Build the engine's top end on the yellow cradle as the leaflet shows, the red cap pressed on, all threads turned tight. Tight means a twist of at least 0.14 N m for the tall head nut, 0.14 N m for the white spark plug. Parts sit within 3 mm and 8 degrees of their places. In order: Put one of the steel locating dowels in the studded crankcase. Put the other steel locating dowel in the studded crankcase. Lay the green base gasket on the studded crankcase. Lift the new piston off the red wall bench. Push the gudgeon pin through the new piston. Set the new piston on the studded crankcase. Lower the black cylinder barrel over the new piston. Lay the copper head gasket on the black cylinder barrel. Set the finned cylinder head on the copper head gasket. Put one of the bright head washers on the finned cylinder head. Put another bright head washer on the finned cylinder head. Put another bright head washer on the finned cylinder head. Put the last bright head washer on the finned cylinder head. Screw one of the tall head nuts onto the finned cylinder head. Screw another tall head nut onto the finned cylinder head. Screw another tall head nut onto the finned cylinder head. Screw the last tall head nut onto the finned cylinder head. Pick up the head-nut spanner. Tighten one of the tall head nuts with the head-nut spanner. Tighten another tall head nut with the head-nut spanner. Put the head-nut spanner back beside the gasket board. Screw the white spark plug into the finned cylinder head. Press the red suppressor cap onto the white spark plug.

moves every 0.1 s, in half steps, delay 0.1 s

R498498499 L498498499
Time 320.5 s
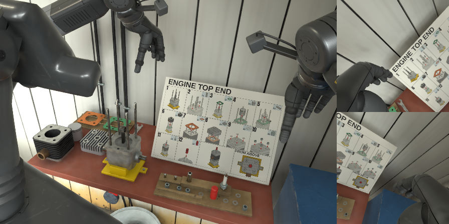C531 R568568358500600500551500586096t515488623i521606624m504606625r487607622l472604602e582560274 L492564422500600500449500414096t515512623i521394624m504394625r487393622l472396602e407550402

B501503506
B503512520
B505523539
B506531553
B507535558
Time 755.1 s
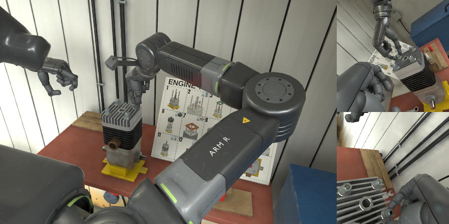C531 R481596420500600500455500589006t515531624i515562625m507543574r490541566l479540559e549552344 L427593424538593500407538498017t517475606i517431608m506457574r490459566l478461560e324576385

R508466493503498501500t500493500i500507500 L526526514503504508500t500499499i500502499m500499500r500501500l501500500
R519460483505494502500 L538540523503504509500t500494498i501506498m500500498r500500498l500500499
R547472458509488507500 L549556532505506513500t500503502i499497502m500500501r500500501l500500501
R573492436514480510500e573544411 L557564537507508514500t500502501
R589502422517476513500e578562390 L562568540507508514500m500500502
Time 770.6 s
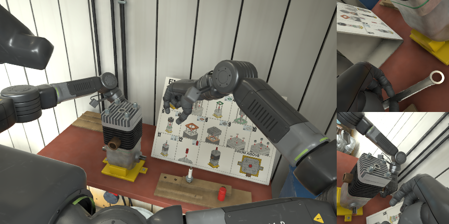C531 R510590395482596519434474570016t515525624i515569625m507543574r490541566l479540559e571572305 L466652458504600508411500545002t517466607i519444607m507455564r490457557l478458551e396595410

L416498495500530500500e455498505
L418498495499530498500e461500503
L418498495498530501500
L418496495498528501500
L415498493498528501500
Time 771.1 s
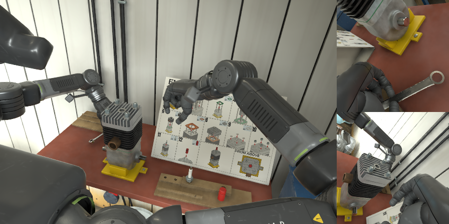C531 R510590395482596519434474570016t515525624i515569625m507543574r490541566l479540559e571572305 L445652457506600507426500567002t517466607i519444607m507455564r490457557l478458551e384594411

L415498493500530500500
L415498493500530500500t501494497m500500499r500499499
L428500495500526500500
L448506497498518501500
L470512498499510503500
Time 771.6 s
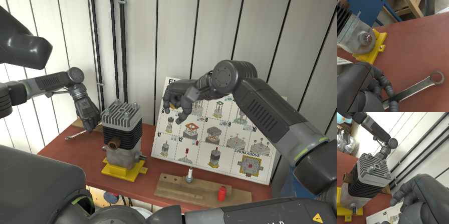C531 R510590395482596519434474570016t515525624i515569625m507543574r490541566l479540559e571572305 L427653456508600505443500582002t517466607i519444607m507455563r490457556l478458551e376595410

L486518496501506502500
L497518497
L499516498500500500500
L499510498
hold
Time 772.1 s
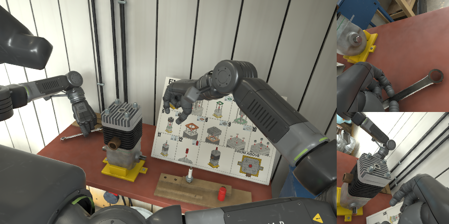C531 R510590395482596519434474570016t515525624i515569625m507543574r490541566l479540559e571572305 L424657456507600505446500584002t517466606i519443607m507455563r490457556l478458551e377597410

hold
hold
L497500499
Lt501497499
Lt500499500i500501500
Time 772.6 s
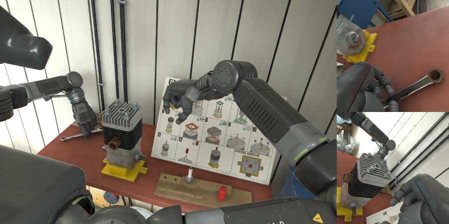C531 R510590395482596519434474570016t515525624i515569625m507543574r490541566l479540559e571572305 L424657456507600505446500584002t517465606i519443608m507455563r490457556l478458551e377597410

Lt500501500i500499500
Lt500501500
Lt500502500i500498499
L499498498t500503500i500497500
Lt500506500i499493500m500501502r500501501l500501501
